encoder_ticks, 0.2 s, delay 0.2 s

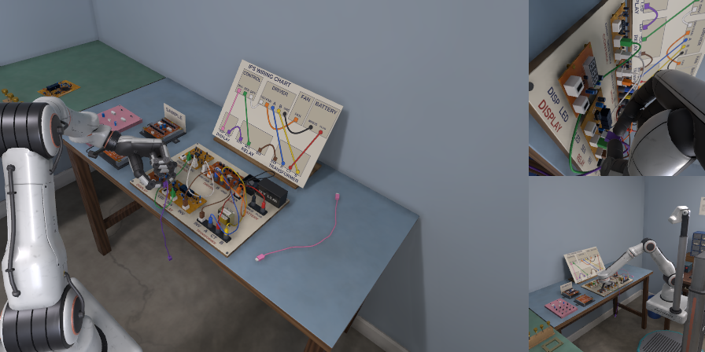R joints -50 30 99 -90 97 34, 532 225 884, -7 -81 -59, 100 -8 -1, 0, tips 26 52 155, 26 80 157, 9 64 88, -14 61 79, -31 60 72. Torso joints 412. Base. Camera 10 -487 1719, 62 42 -66, 63 -77 11
1475,2393,3173,1021,3152,2432,0,26,52,155,26,80,157,9,64,88,-14,61,79,-31,60,72,412,0,0,2048

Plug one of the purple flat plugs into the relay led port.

1473,2390,3179,1021,3144,2437,0,27,57,153,27,74,153,9,64,88,-15,62,78,-31,60,72,412,0,0,2048
